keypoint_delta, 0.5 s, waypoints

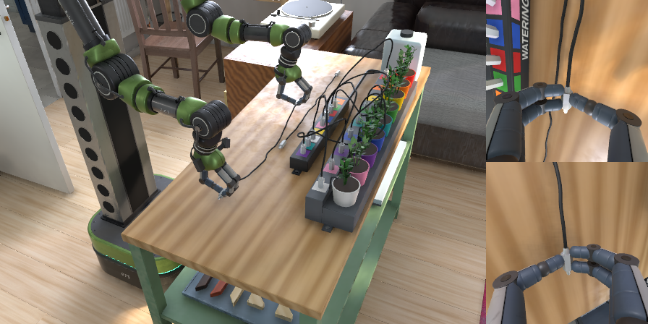R -98 798 913, 30 94 -16, 78 -34 -52, 7, tips 0 -12 129, 12 12 131, -12 12 130. L 140 796 1357, 29 93 -21, -86 35 37, 7, tips 0 11 128, 12 -12 130, -12 -12 130. Base. Camera 1627, -4 61 79, 100 6 0

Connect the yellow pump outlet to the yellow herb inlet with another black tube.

R454454580595455506567455502t500507496i500493496m500493497 L444451564541458421531459446t500494497i500507496m500505497 B500500500
